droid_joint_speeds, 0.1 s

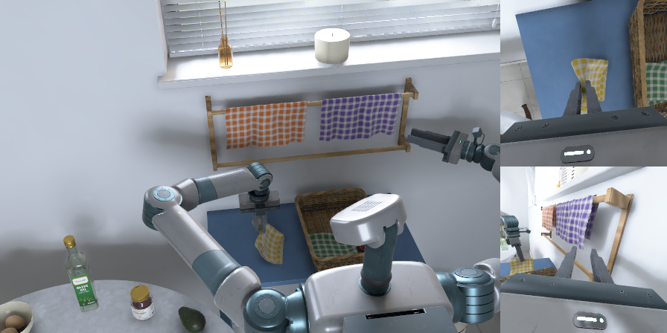R joints 66 63 -54 83 155 -39 -73, 761 -343 339, 59 81 4, 81 -59 0, 35. L joints 103 38 -107 104 89 -75 65, 645 197 96, 17 -1 -99, 0 -100 1, 12. Torso joints 604. Base. Camera -752 311 1364, 81 -5 -58, -10 -99 -5

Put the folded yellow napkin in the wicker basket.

[0.00, 0.00, 0.00, 0.00, 0.00, 0.00, 0.00, 0.72, 0.09, -0.16, 0.10, -0.25, 0.16, -0.13, -0.10, 0.95, 0.000, 0.000, 0.000, 0.00]
